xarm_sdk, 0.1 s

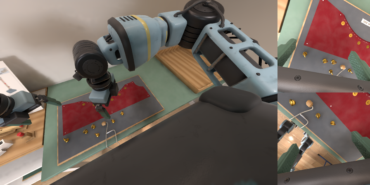R 410 -23 199, -1 0 -100, 85 -53 -1, 110. L 497 233 196, 29 -10 -95, 16 -98 15, 110. Base. Camera 179 -34 541, 53 -28 -80, -46 -89 0
right.set_servo_cartesian([409.7, -22.7, 198.9, -179.7, 0.3, 58.1])
right.set_gripper_position(850)
left.set_servo_cartesian([497.0, 232.9, 196.2, 171.0, -15.8, 11.7])
left.set_gripper_position(850)
base.move(0.0, 0.0, 0.0)

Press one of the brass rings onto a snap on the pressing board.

right.set_servo_cartesian([409.6, -22.8, 199.1, -179.7, 0.4, 58.0])
left.set_servo_cartesian([467.8, 240.6, 195.6, 174.3, -8.5, 17.6])
base.move(0.0, 0.1, 0.0)
